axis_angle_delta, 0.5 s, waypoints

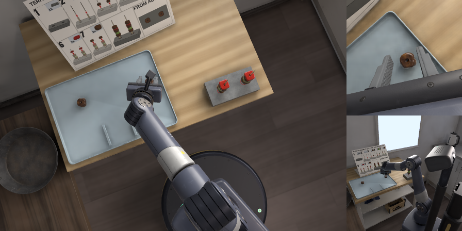R 611 -126 875, 44 -43 -78, -70 -71 0, 44. Base. Camera 360 -41 1869, 10 -7 -99, -66 -75 -1

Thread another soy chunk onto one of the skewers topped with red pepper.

position: 0.0 0.0 -3.1
base: 0.0 0.0 0.0
